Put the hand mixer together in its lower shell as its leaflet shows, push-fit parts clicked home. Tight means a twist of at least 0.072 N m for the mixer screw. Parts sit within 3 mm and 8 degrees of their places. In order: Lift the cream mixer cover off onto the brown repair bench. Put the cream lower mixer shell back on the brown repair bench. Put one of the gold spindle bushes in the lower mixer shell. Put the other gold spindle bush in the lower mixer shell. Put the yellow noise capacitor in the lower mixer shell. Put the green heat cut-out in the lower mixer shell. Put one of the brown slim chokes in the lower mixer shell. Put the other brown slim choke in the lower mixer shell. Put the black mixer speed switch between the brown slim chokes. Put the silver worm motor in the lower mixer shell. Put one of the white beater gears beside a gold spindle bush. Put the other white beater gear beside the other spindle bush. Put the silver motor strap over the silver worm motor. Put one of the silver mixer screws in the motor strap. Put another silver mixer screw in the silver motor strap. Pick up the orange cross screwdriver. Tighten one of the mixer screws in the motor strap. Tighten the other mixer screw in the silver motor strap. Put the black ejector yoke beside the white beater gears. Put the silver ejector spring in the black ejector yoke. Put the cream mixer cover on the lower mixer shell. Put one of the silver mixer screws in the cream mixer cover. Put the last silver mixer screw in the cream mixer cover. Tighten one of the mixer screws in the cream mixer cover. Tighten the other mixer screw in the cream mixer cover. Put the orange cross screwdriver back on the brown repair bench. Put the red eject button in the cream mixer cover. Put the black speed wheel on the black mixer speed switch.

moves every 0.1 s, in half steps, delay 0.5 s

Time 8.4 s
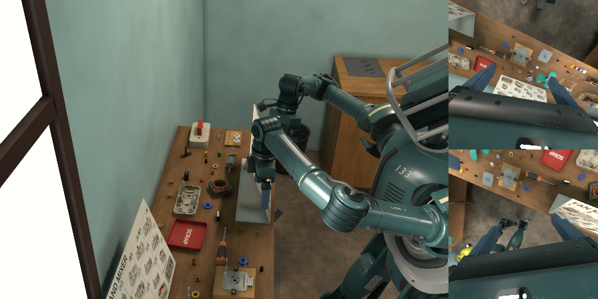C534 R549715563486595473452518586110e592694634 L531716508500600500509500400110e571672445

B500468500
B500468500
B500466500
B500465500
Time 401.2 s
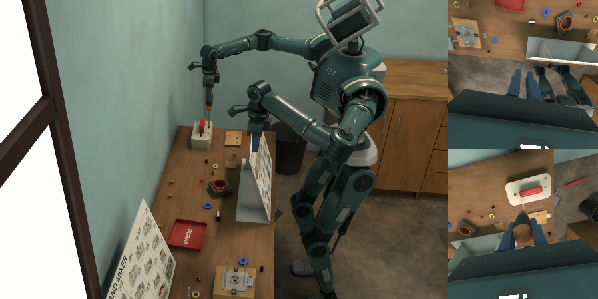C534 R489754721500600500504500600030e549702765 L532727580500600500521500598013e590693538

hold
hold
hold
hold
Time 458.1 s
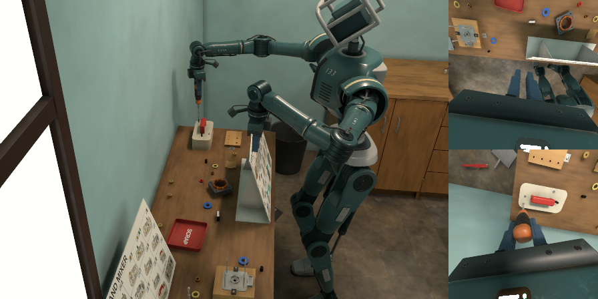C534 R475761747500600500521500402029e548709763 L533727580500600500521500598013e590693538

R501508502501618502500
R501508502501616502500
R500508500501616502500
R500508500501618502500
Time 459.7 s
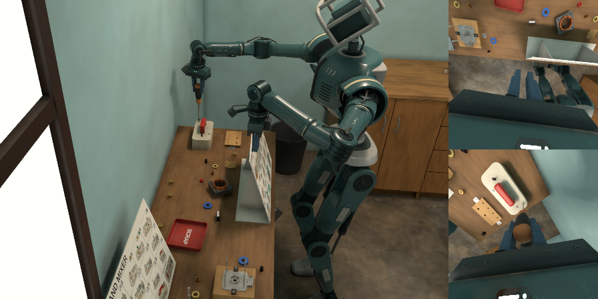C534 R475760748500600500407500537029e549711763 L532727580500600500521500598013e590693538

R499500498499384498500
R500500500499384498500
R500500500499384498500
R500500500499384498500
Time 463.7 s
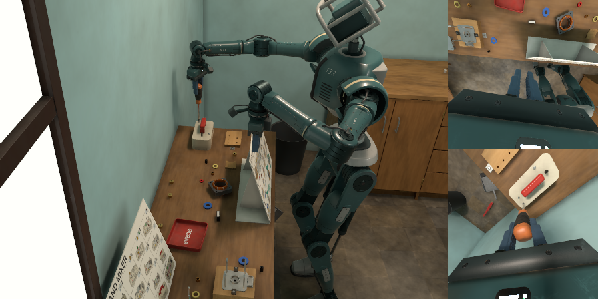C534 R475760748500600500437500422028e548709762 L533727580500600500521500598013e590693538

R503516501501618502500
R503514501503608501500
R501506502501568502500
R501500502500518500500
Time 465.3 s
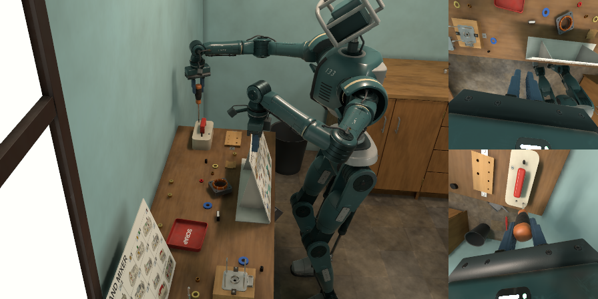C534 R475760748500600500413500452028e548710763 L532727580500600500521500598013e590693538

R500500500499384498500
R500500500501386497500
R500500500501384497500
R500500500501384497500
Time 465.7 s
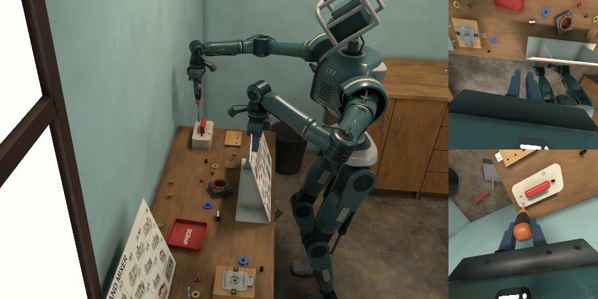C534 R475760747500600500483500401028e548709763 L532727580500600500521500598013e590693538

R503500501501384497500
R503500501501384497500
R503500501501384497500
R503500501501386497500
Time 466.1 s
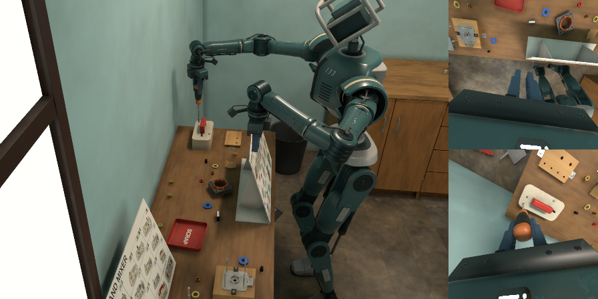C534 R475760747500600500566500425028e548708763 L532727580500600500521500598013e590693538

R501500502501386497500
R501500502501392497500
R501500502502432499500
hold
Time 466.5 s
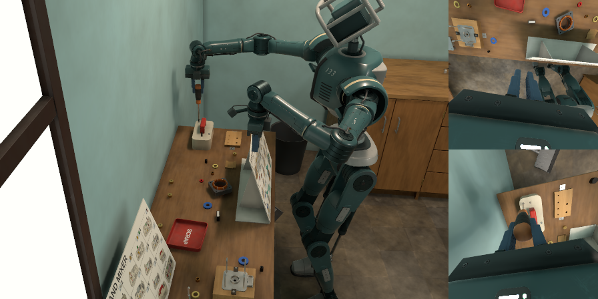C534 R475760747500600500600500504028e548707763 L532727580500600500521500598013e590693538

hold
hold
R499508503
R499514503502508499500
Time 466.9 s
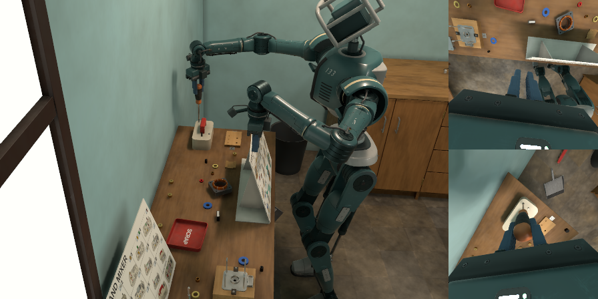C534 R475760747500600500566500575028e548706764 L532727580500600500521500598013e590693538

R498516501503548501500
R498516501503594501500
R499516503501614502500
R499516503501616502500
R498516501501616502500
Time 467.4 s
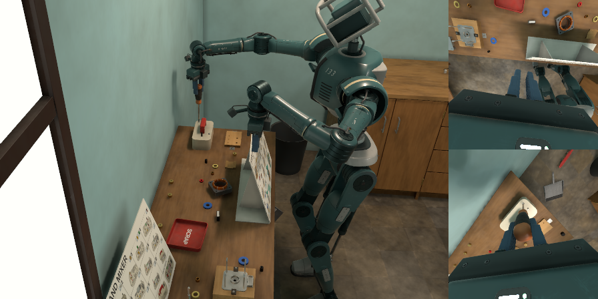C534 R475760747500600500563500577028e548706764 L532727580500600500521500598013e590693538

R498516501503618501500
R498516501503618501500
R499516503502616504500
R499516503502616504500
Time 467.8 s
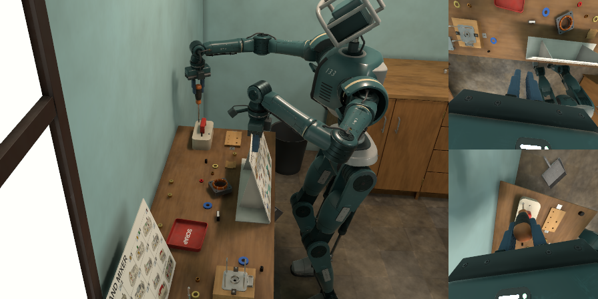C534 R475760747500600500596500529028e548707763 L533727580500600500521500598013e590693538

R499516503501618502500
R499516503501618502500
R499516503501616502500
R499516503501616502500
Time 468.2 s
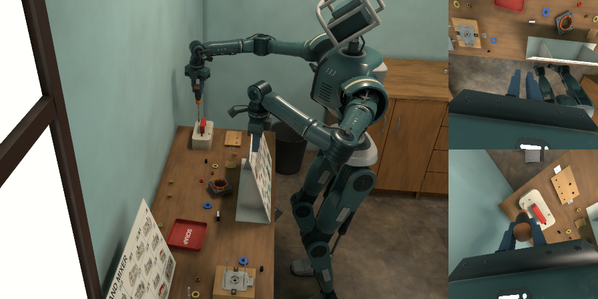C534 R475760747500600500583500444028e548707762 L533727580500600500521500598013e590693538

R501516502503618501500
R500516500503618503500e504520498
R501516502502618504500e503520501
R501516502501618502500
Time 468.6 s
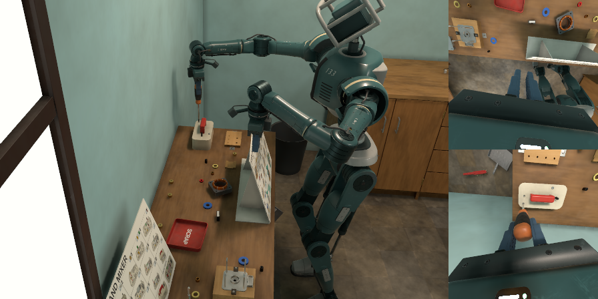C534 R475760747500600500509500400028e548708763 L533727580500600500521500598013e590693538

R501516502501618502500
R500516500501616502500
R501516502501616502500
R500516500502618504500
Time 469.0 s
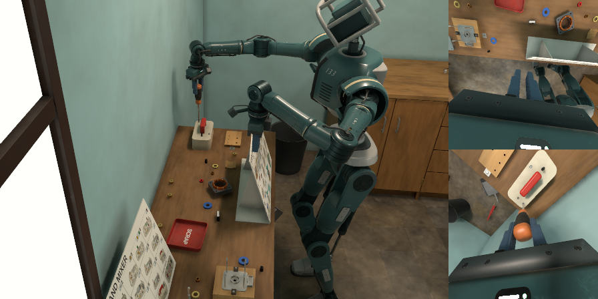C534 R475760748500600500429500430028e548710762 L533727580500600500521500598013e590693538

R500514500501610502500
R500508500501568502500
R500502500501516502500
R499500503500456500500
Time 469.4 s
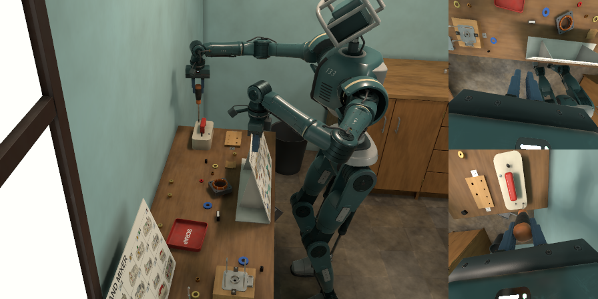C534 R475760748500600500401500511028e548711762 L533727580500600500521500598013e590693538

R499500503499408498500
R498500501501388497500
R498500501502386499500
R498500501502384499500
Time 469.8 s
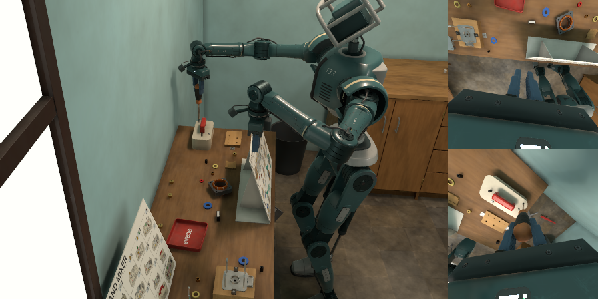C534 R475760748500600500433500574028e548713762 L533727580500600500521500598013e590693538

R498500501499384498500
R498500501501386497500
R497500499502384499500
R498500501502384499500
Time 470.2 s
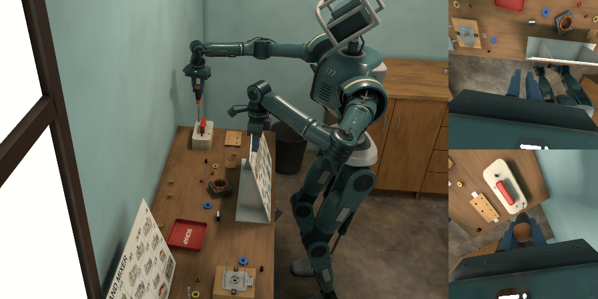C534 R475760748500600500404500526028e548712762 L532727580500600500521500598013e590693538

R498500501499384498500
R498500501499384498500
R499500498502384499500
R499500498502386499500
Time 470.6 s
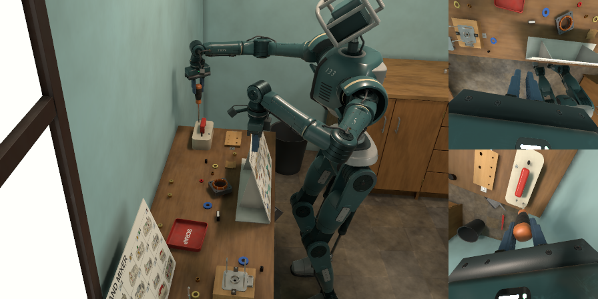C534 R475760748500600500418500442028e548710762 L532727580500600500521500598013e590693538

R500500500501386497500
R500500500501384497500
R502500499502384499500
R503500501499384498500
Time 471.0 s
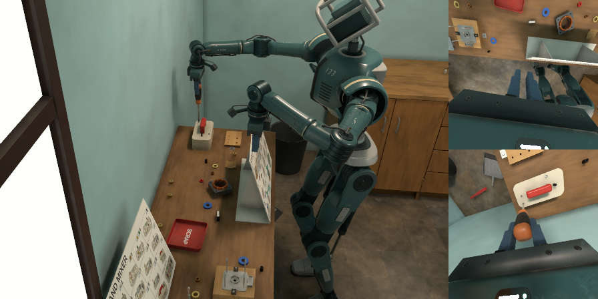C534 R475760748500600500494500400028e548709763 L532727580500600500521500598013e590693538

R501500502501384497500
R501500502501384497500
R501500502501386497500
R501500502501386497500
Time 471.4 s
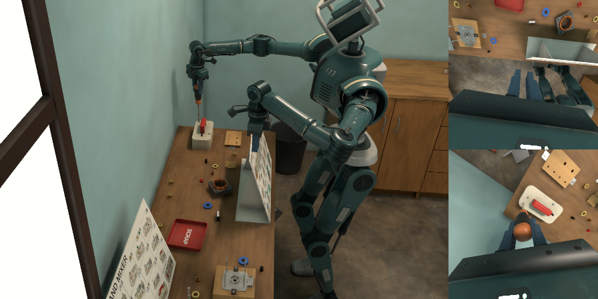C534 R475760747500600500573500432028e548708763 L532727580500600500521500598013e590693538

R501500502502392499500
R501500502502432499500
hold
hold
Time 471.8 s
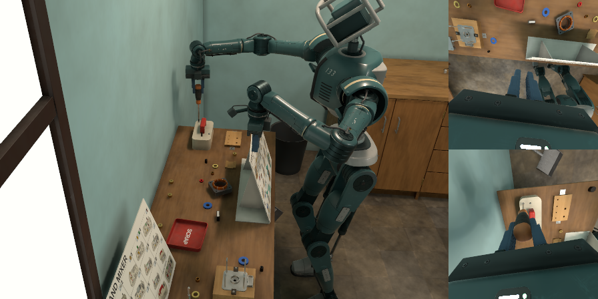C534 R475760747500600500599500515028e548707763 L532727580500600500521500598013e590693538

hold
R499508503
R498516501503508501500
R498518501503548501500
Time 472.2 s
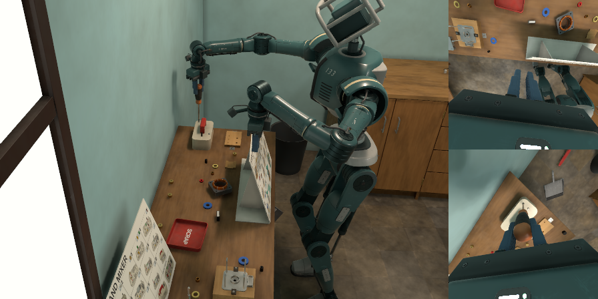C534 R475760747500600500564500577028e549706764 L532727580500600500521500598013e590693538

R498518501501592502500
R499518503502614504500
R498518501502618504500
R497518503501616502500
R496518502501616502500
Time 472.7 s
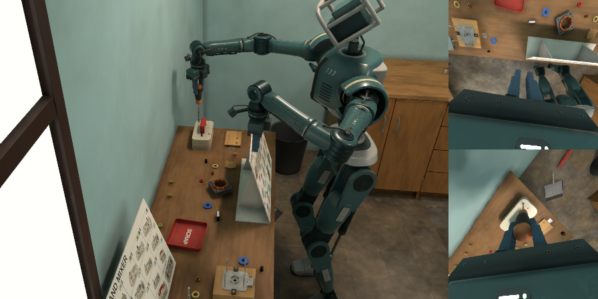C534 R475760747500600500565500576028e548706763 L533727580500600500521500598013e590693538

R498518501502618504500
R499518503502618504500
R497518503502618504500
R497518503501616502500
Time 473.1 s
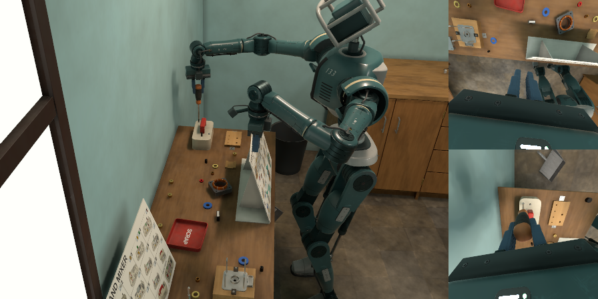C534 R475760747500600500600500507028e548707763 L533727580500600500521500598013e590693538

R499518503501616502500
R499518503502618504500
R499518503502618504500
R499518503502618504500
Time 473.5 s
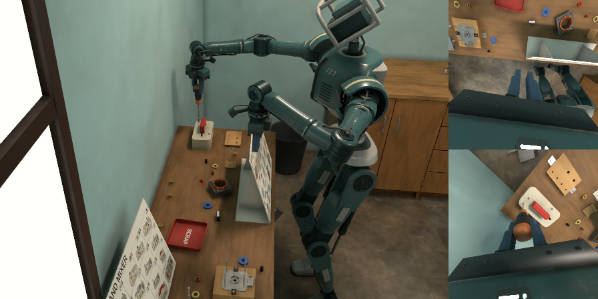C534 R475760747500600500569500427028e548708763 L533727580500600500521500598013e590693538

R499518503502618504500
R499518503502616504500
R501518502502616504500
R501518502502618504500
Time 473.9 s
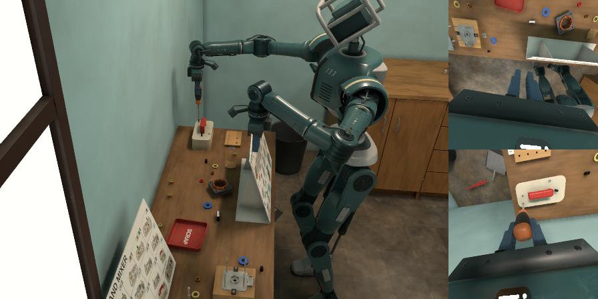C534 R475760747500600500487500401028e548709762 L533727580500600500521500598013e590693538

R501518502501618502500
R501518502501618502500
R500518500502618504500
R500516500502608504500
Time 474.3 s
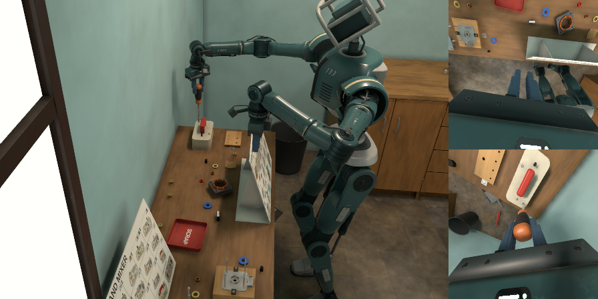C534 R475760748500600500415500447028e548710762 L533727580500600500521500598013e590693538

R498510501501568502500
R499502503500516500500
R499500503500456500500
R498500501500408500500
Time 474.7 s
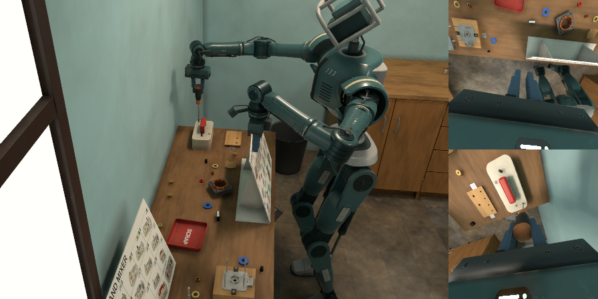C534 R475760748500600500406500533028e548711762 L533727580500600500521500598013e590693538

R498500501500390500500
R496500502501386497500
R496500502501384497500
R498500501500384500500
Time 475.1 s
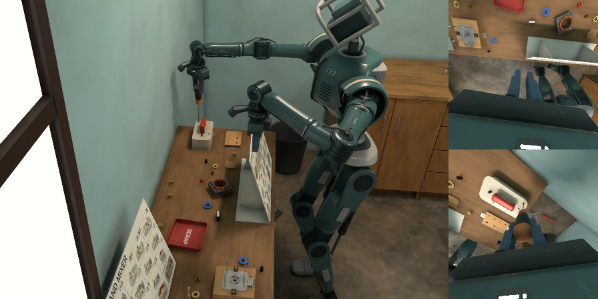C534 R475760748500600500432500574028e548712762 L532727580500600500521500598013e590694538

R500500500500384500500
R497500499500384500500
R497500499502384499500
R497500499502384499500
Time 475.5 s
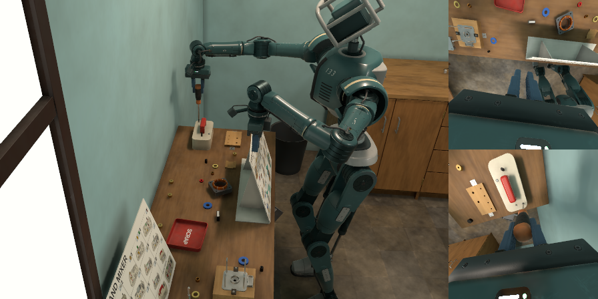C534 R475760748500600500400500505028e548711762 L532727580500600500521500598013e590693538

R498500501502386499500
R498502501499384498500
R500502500499384498500
R499502498502384499500
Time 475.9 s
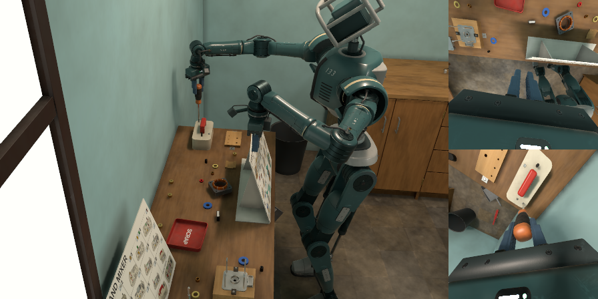C534 R475760748500600500433500425028e548709763 L532727580500600500521500598013e590693538

R500502500502384499500
R500502500501384497500
R500502500501384497500
R501502502502384499500
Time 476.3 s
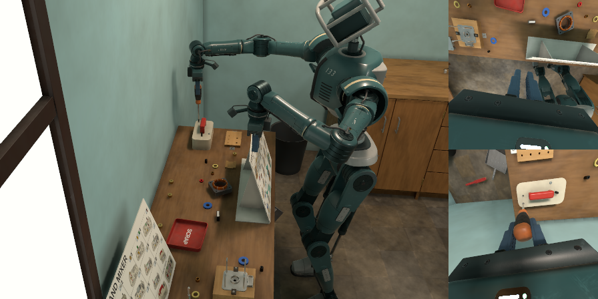C534 R475760748500600500516500401028e548708763 L532727580500600500521500598013e590693538

R501502502500384500500
R501502502501386497500
R501502502501384497500
R501502502502392499500
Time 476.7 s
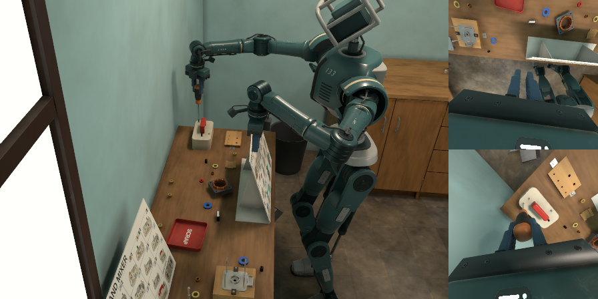C534 R475760747500600500587500450028e548707763 L532727580500600500521500598013e590693538

R501502502502434499500
R499502503500478500500
hold
hold
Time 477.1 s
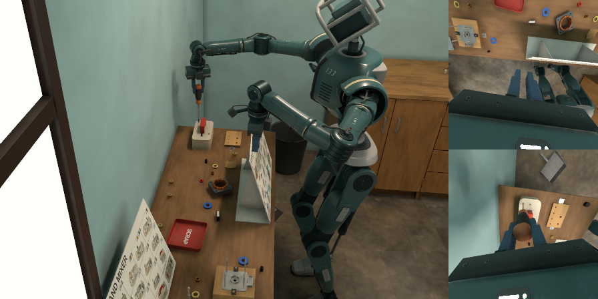C534 R475760747500600500594500535028e548707764 L533727580500600500521500598013e590693538

R498504501503500501500
R498512501
R498518501503506501500
R498516501501540502500
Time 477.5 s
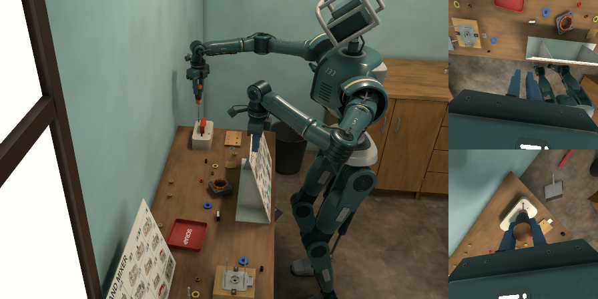C534 R475760747500600500563500577028e549706764 L532727580500600500521500598013e590693538

R499512503501576502500
R497512503501582502500
R499510503501572502500
R498508501501566502500
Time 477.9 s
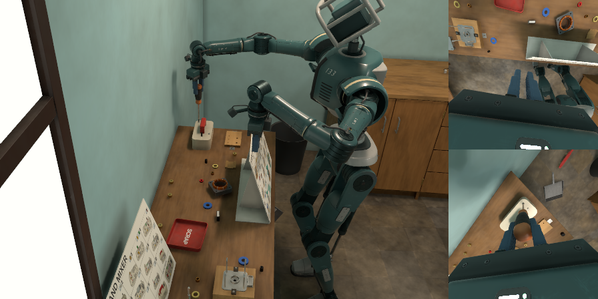C534 R475760747500600500563500577028e548706764 L533727580500600500521500598013e590693538

R498508501501566502500
R498508501501566502500
R498508501501564502500
R498508501501564502500
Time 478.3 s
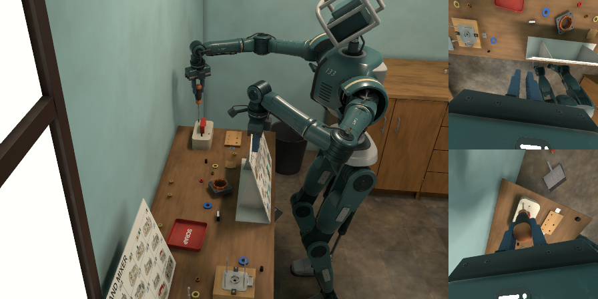C534 R475760747500600500590500543028e548707763 L533727580500600500521500598013e590693538

R498508501501566502500
R498508501501566502500
R498508501501564502500
R498508501501564502500
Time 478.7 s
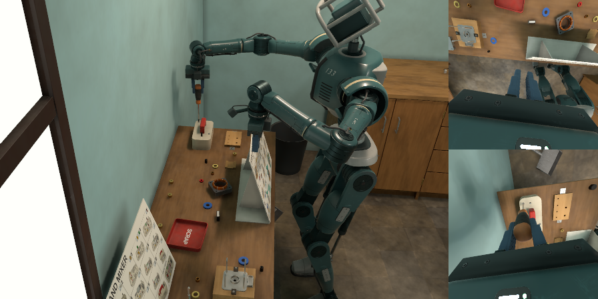C534 R475760747500600500600500495028e548707763 L533727580500600500521500598013e590693538

R498508501501566502500
R498508501501566502500
R498508501501564502500
R498508501501564502500
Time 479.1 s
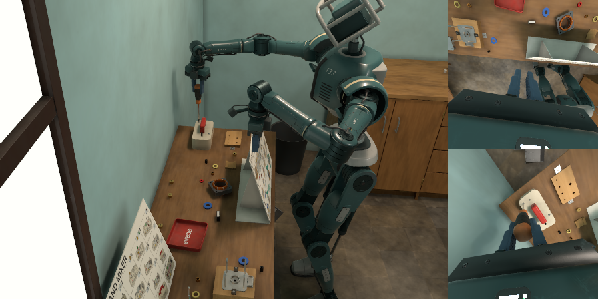C534 R475760747500600500586500448028e548707763 L533727580500600500521500598013e590693538

R499508503501564502500
R499508503501566502500
R501508502501566502500
R500508500501564502500
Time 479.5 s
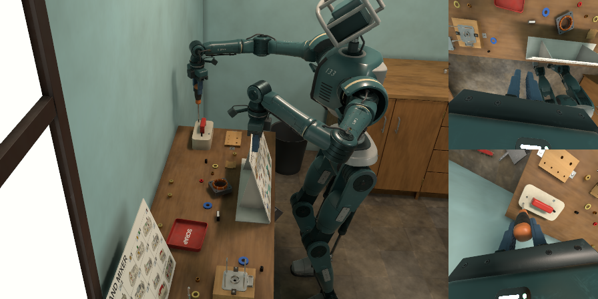C534 R475760747500600500551500414028e548708763 L533727580500600500521500598013e590693538

R500508500501564502500
R498508501501566502500
R498508501501564502500
R500508500501564502500
